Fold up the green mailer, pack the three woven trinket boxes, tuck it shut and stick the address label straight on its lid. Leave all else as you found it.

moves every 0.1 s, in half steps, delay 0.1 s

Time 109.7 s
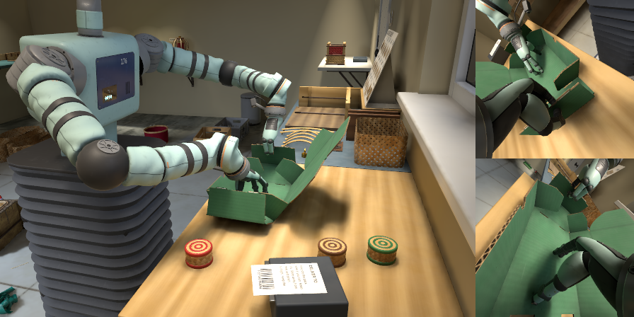C520 R505614479502600502569497572079t511491604i517581607m502585604e438559410 L522598528508595530523469592000t515471590i516459591m505462557e491546600

Rt502507502 L490482469535500491500m500500498
Rt502506502i500502499m501499501 L490486468535500491500
Ri500502499 L487486458529500493500
Rt501504501m501500501 L483486453523500495500
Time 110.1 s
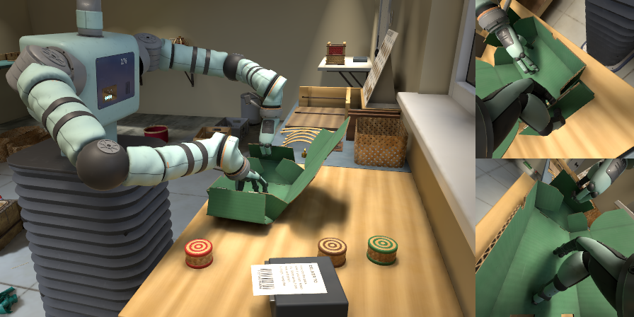C520 R505614479502600502569497572079t511491604i517581607m502585604e438559410 L520595522514584553520445581000t515471590i516459591m505461556e496539586

Rt501505501 L488490468513498496500
Rt501508502i501500500m501498501 L496496487i503512490m500501499
Rt501509502
Rt501507502i500501499m501499501
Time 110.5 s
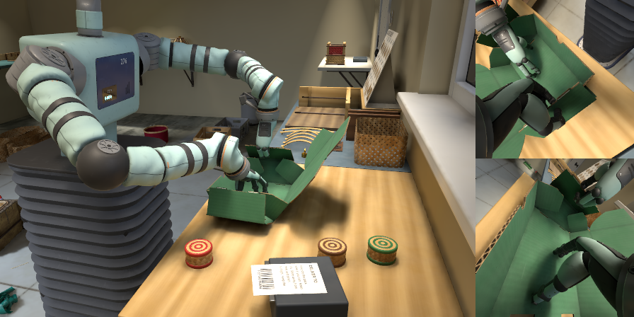C520 R505614479502600502569497572079t511491604i517581607m502585604e438559410 L518593516516578560518438576000t515471591i516459591m505461554e498536576

Rt501506502i500502499
Rt502505501i500503499 Lm500501499
Rm501500501 Lt502485492
Lt501491498i501505497m500501502
Lt501507511i498481509m499498518
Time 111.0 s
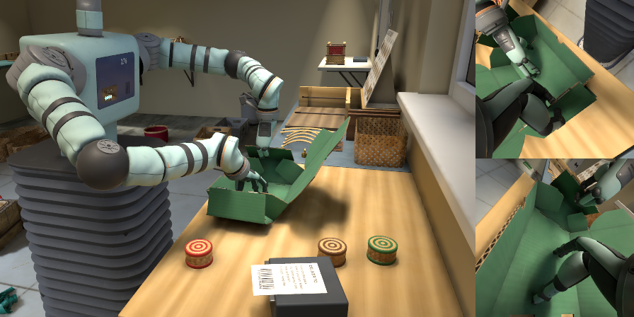C520 R505614479502600502569497572080t511491603i517581607m502585604e438559410 L518593516516578560518438576000t515471591i516459591m505462553e498536576

Lt499537513i497452508m498475540
Lt496555501i500442501m497444539
Lt497549490i501454492m499430519
Li504473489
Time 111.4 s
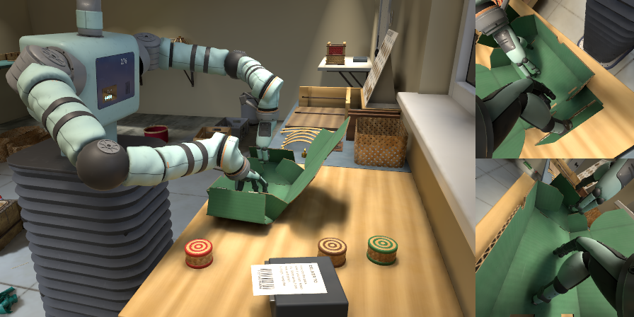C520 R505614479502600502569497572080t511491603i517581607m502585604e438559410 L518593516516579560518438576058t514500605i514418601m503442592e498536576

Lt501513491i503487493
Li502493496m500492496
Rt501504502 Lt501503497m500497498
L500500500t500502498e496528499
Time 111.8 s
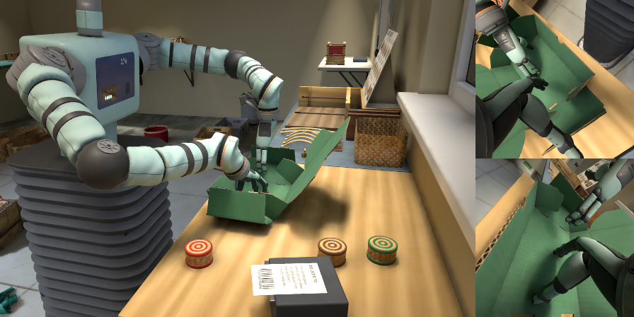C520 R505614479502600502569497572080t511491603i517581607m502585604e438559410 L518593516516579560518438576081t513530591i517391591m503391592e498536576

Ri501503499 Le489558497
Le483570493
Rt501503501 L500498500e479570488
Ri500504499 L500498500500502500500e476568483
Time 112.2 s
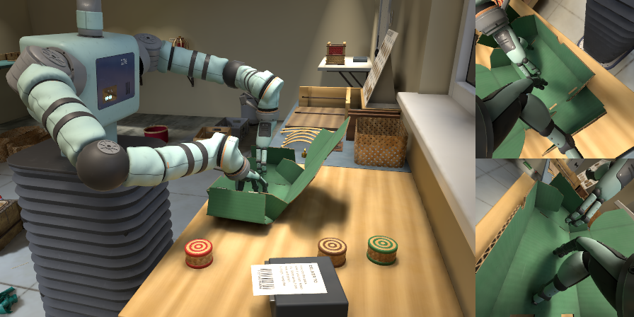C520 R505614479502600502569497572080t511491604i517581607m502585604e438559410 L518593516515579560518438577081t513531589i517390590m503390591e496546576

Le474560479
Rt501506502i500501500
Rt501510502i500498500m501498501 Le493512492
hold
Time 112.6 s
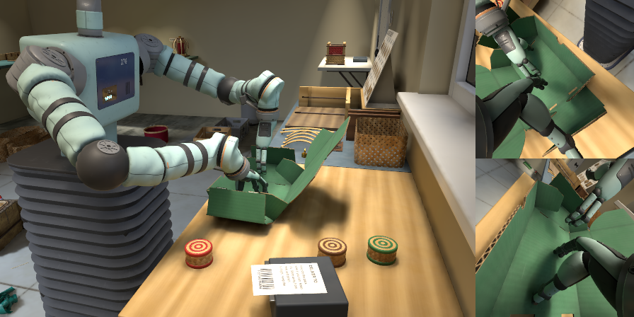C520 R505614479502600502569497572080t511491604i517583606m502585604e438559410 L518593516515579559519439577081t513531589i517390590m503389591e491558573

Rt501509502
Rt501507502i500499500m501498501
R496506499t502514503i500495501m501496502 L500492500500496500500
R496474499t502525503i500488502m501492502 L498472501495488497500
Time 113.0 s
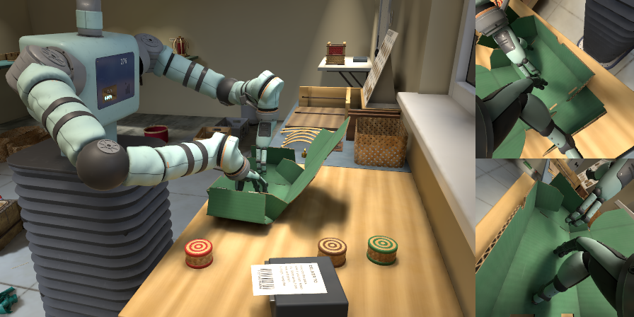C520 R505614479502600501569498572080t511491604i517583606m502585604e438559410 L518593516516579560519438576081t513531589i517390590m503389591e491558572

R497442499t502535500i500481501m501487501 L496462499492480494500
R501422496498494501500t502528498i500484501 L492472501489472491500
R503424484492488502500t501518496i500489499m500493499 L490488501488468489500
R513436467487480506500t499497499i500513498m500498500 L492498502489466491500
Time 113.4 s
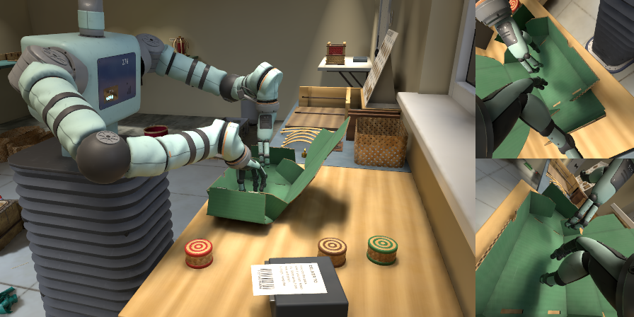C520 R505604478501600501568499573035t513523606i517566607m503575606e439553407 L518588516510581557505442581081t513531589i517390590m503389591e492555576

R519448454485474507500i500510498m500494500 L494500502487466492500e492518513
R518460459487476506500i500503498m500489500 L496500499489474491500
R510480478493486504500i500494499m500488500 L496500499494486495500
Ri500490500m500495500
